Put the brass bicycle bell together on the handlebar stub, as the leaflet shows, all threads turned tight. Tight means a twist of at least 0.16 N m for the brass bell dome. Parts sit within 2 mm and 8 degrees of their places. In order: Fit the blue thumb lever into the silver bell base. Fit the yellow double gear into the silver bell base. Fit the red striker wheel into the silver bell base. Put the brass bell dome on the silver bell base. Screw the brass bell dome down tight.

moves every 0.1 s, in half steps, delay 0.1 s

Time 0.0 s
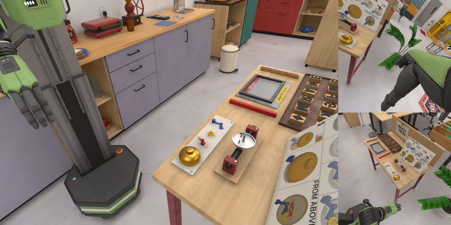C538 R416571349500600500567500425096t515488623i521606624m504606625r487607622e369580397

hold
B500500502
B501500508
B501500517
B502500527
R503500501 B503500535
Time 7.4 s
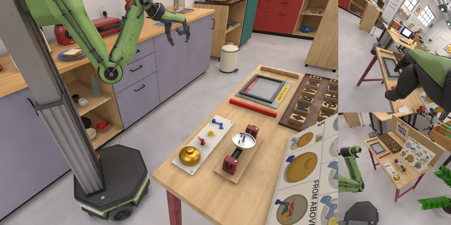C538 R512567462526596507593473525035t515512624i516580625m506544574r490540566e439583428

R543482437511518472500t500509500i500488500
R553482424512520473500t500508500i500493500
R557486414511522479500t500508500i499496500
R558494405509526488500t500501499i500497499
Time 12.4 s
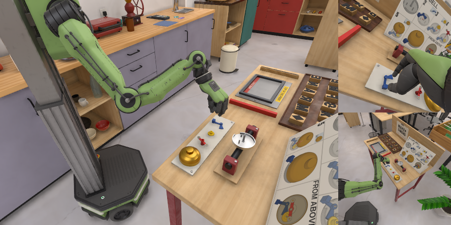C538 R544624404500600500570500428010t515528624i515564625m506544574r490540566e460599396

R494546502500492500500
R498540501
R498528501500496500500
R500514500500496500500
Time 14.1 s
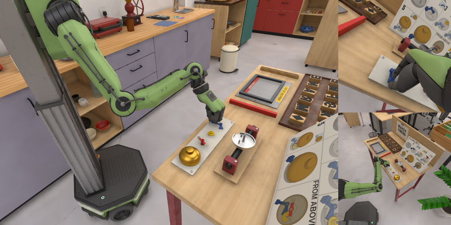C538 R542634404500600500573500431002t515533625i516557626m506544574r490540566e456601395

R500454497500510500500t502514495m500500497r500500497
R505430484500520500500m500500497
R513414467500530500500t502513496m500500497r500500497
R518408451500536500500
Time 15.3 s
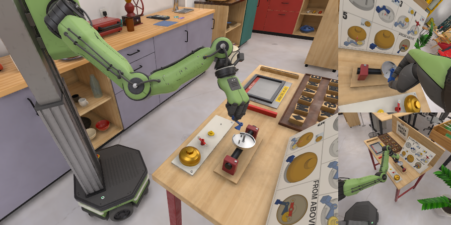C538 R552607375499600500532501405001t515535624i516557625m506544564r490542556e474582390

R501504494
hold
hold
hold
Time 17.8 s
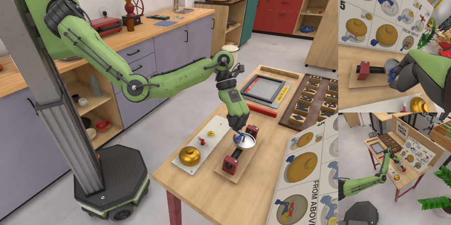C538 R553616374500600500533500406001t515535624i516557625m506545563r490543556e472584390

R500504503
hold
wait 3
R500502500
R500506500
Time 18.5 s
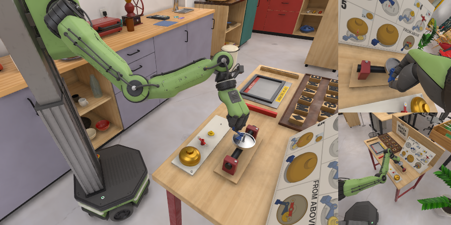C538 R553617374500600500534500406001t515535624i516557625m506545563r490543556e472584390

R498508501
R498506501
hold
Rt501514495i502488496
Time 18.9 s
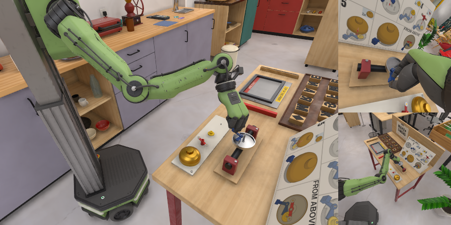C538 R553618374500600500534500406001t515535624i516557625m506545563r490543556e472585390

R501500502
hold
Rt501510497i502489497
R500500500t500503499i500496499
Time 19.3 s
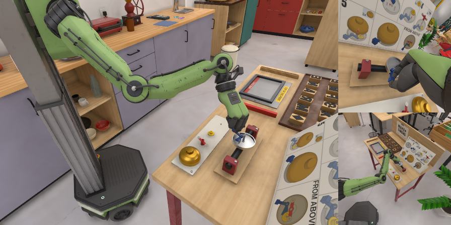C538 R553618374500600500534500406001t515536624i516558625m506545563r490543556e472585391

Rt500499500i500501500
Rt500498500i500502500
Rt500497500i500503500
Rt500497500i499504500
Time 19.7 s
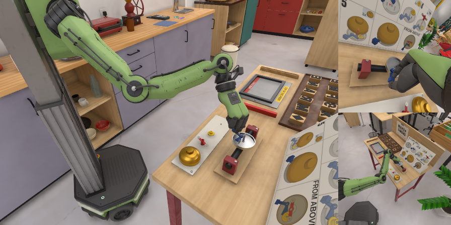C538 R553618374500600500534500406004t515533624i516560626m506545562r490543556e472585391

hold
hold
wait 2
R500498500i500500499
R500492500
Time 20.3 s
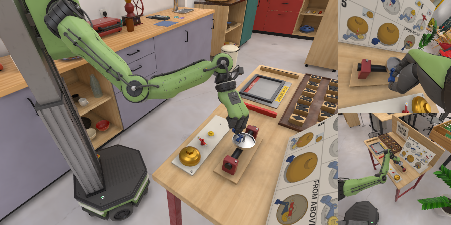C538 R553618374500600500534500406008t514531624i515563626m506545562r490543556e472585391

R497482502t500499500m500500502r500499502
R484478512496496505500i500501501m500497504r500498506
R467482523496492511500m500498508r500497507
R451504535493484518500m500499504r500498506
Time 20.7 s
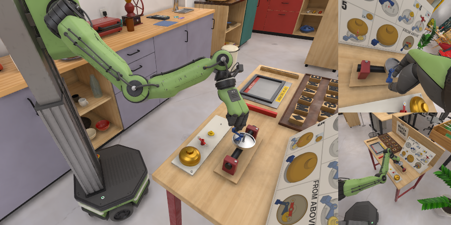C538 R552615375499600499535500406008t514530624i515563625m506544564r490542558e472584390

R443526541492476519500m500500503r500499504
R446538541493472518500m500500502r500500503
R455536534494474515500
R468528524496480511500m500500502
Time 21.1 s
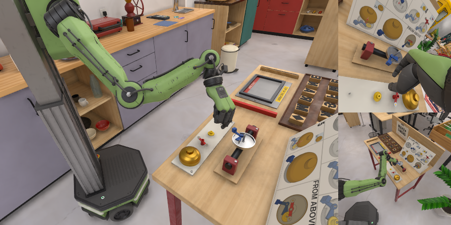C538 R541619382488599493548500412008t514530624i515564626m506543569r490540565e465590389

R478520517496486505500m500500502
R488510511500492503500m500500502
R496504505m500500502
Rm500501502
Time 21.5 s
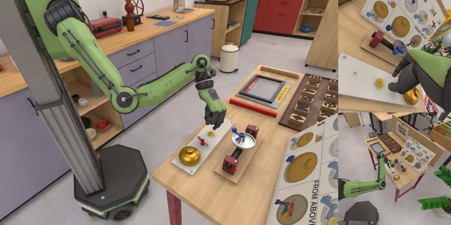C538 R536623386484598489558500418008t514530624i515564626m507543572r490540566e461594388

R500500500500500500500
R500500500
R500502500500498500500t501497500i500502500
R505514504500492500500
R506528508500486500500
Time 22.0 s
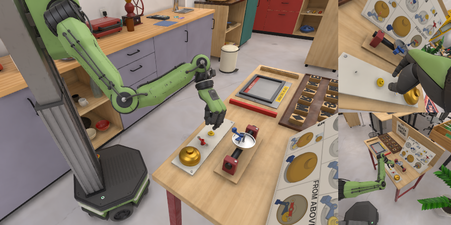C538 R536624386483598489558500419009t515530624i515564626m507544574r490540566e461594388

R506538508500484500500t500499500
R505540506500484500500
R502534503500488500500
R501524502500492500500
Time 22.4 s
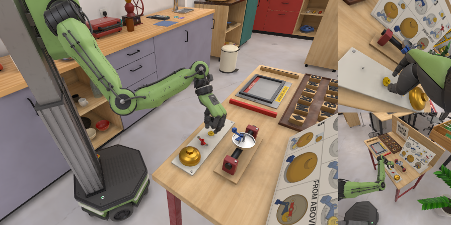C538 R537630387484598487567501425012t515527624i515566626m507544574r490540566e458596389

R501512502
hold
R498500501
hold
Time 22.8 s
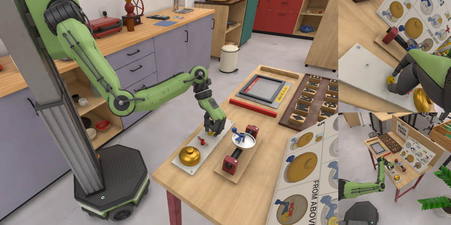C538 R537634387485598486569501428012t515527624i515566626m507544574r490540566e457597389

Rt500505500i500494500
hold
Rt500505500i501493500
Rt500505500i501493500
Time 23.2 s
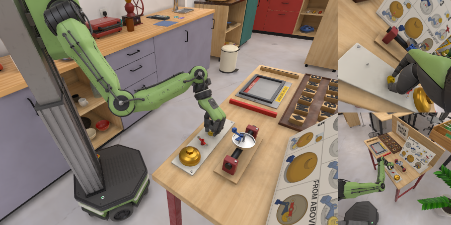C538 R537634387485598486569501428007t515530624i515562626m507544574r490540566e457597389

Rt500505500i500498499
Rt500505500
Rt500503499i501493498
Rt501506497i502488497m500500498r500500498
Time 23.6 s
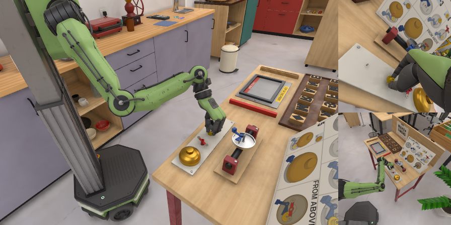C538 R537634387485598486569501428002t515534625i516559626m507544574r490540566e457597389

Rt501510496i502484495m500500497r500500497
Rt501511496i502487496m500500497
R500498500m500500497r500500497
R501484502500504500500i502489496m500500497r500500497
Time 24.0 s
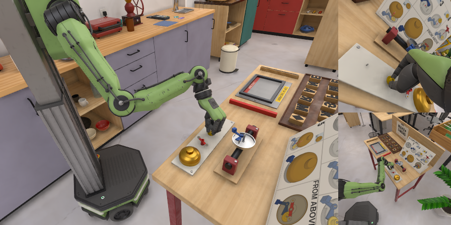C538 R537634387485598486569501428000t515534624i516556625m507544571r490540563e457597389

R502464499500510500500t502509497i502490496m500500497
R507440490499518498500t501505499i501493498m500500497r500500497
R514424479499522498500t501504499i500496499m500500497r500501498
R523418465500524500500t501505499
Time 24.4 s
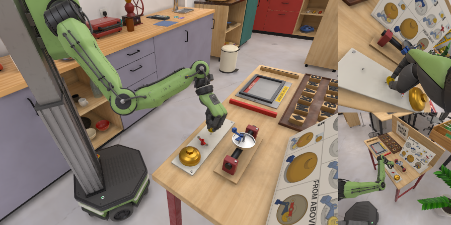C538 R538627386484598487564500423001t515534624i516555625m507544568r490540560e460595389

R528422454500522500500r500501500
R535434443500516500500i501495498
R539448435500508500500
R543468427
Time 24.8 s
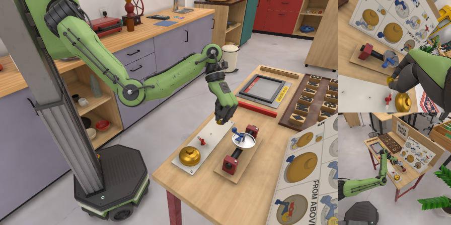C538 R543611378483598490552500415001t515533624i516556626m507544566r490541559e469586388

R543488424500498500500t502506498m500500501
R537508436500494500500t502508498i501494498
R531518451499492498500t502509498i501492498m500500499r500501499
R517526472499494498500t501509497i501491497m500501498r500501498
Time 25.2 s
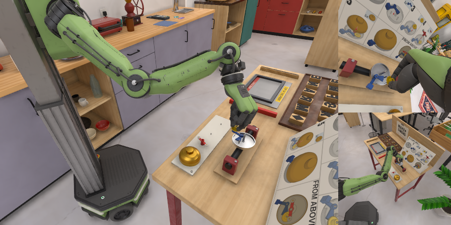C538 R552608363482598490552501415001t515534624i516556626m507544566r490541559e475577387

R506528491499496498500t501510497i501489496m500500497
R500520500t501509498i502490497m500501498r500501498
Rt501506498i501495498
R500500500t501505499i501496499m500500501r500500501
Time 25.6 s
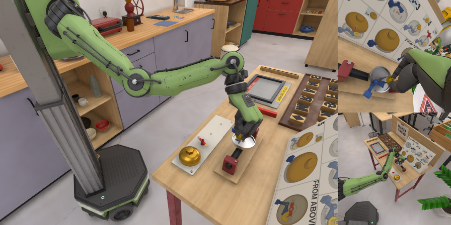C538 R554613360483598489555501416001t515534624i516555626m507545564r490543557e475577387

Rm500499502r500499502
Rm500499503
Ri500494498
hold
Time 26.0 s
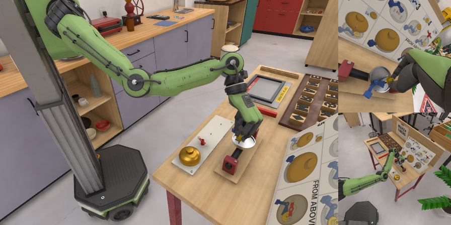C538 R554613359483598489555500416001t515534624i516556626m507544565r490542558e475578387

R500500503
hold
hold
R500498500
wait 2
R498502497500502500500
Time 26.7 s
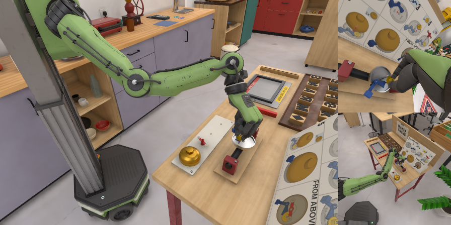C538 R554613360483598489555500416001t515534624i516556626m507544567r490542558e475578387

R498504497
R499508498
R500512500
R500512500
